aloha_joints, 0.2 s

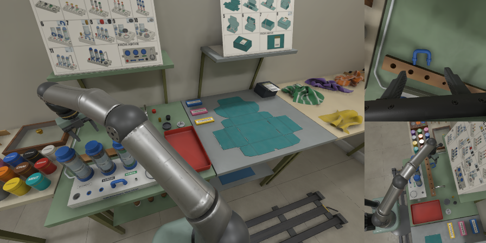R joints -36 49 14 50 -14 83 19, 546 433 119, 2 -6 -100, 47 -88 6, 72. Torso joints 447. Base. Camera 12 127 603, 70 -20 -69, -28 -96 0
[-0.623, 0.858, 0.243, 0.878, -0.242, 1.454, 0.324, 0.66, 0.447, 0.000, 0.000, 0.000]

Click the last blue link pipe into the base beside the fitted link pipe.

[-0.607, 0.950, 0.240, 0.802, -0.178, 1.462, 0.422, 0.66, 0.447, 0.000, 0.000, 0.000]
